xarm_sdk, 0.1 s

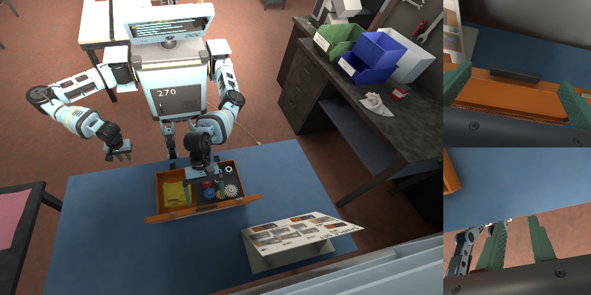R 350 -306 170, 0 -1 -100, -1 -100 1, 29. L 711 35 355, 64 -1 -77, -2 -100 0, 109. Base. Camera 974 -8 1041, -55 18 -81, 24 97 5
right.set_servo_cartesian([349.8, -306.0, 170.5, 179.7, -0.1, -0.5])
right.set_gripper_position(220)
left.set_servo_cartesian([711.3, 35.2, 354.5, -179.7, -40.0, -1.1])
left.set_gripper_position(843)
base.move(0.0, 0.0, 0.0)

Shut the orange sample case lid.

right.set_servo_cartesian([349.9, -306.2, 170.4, 179.7, -0.1, -0.6])
left.set_servo_cartesian([714.8, 34.9, 345.5, -179.7, -40.1, -1.1])
